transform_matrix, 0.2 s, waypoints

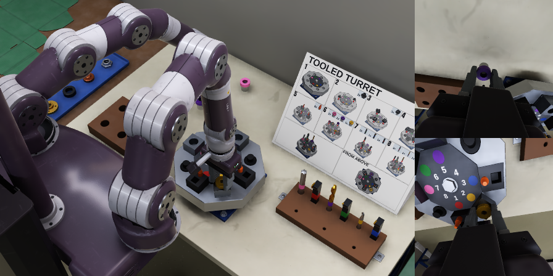R 362 -130 131, -1 0 -100, 0 -100 0, 33. L 578 129 97, 0 -1 -100, 0 -100 1, 33. Base. Camera -291 -690 1362, 47 43 -77, 64 -77 -4
right matrix: 1.000 0.000 -0.007 0.362 0.000 -1.000 0.000 -0.130 -0.007 0.000 -1.000 0.131; gripper: 0.033
left matrix: 1.000 0.001 0.001 0.578 0.001 -1.000 -0.008 0.129 0.001 0.008 -1.000 0.097; gripper: 0.033
base: 0.000 0.000 0.000

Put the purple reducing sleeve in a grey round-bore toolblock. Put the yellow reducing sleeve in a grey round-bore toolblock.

right matrix: 1.000 0.006 -0.004 0.362 0.006 -1.000 -0.008 -0.131 -0.004 0.008 -1.000 0.137; gripper: 0.041
left matrix: 1.000 0.000 0.003 0.578 0.000 -1.000 -0.009 0.127 0.003 0.009 -1.000 0.103; gripper: 0.022
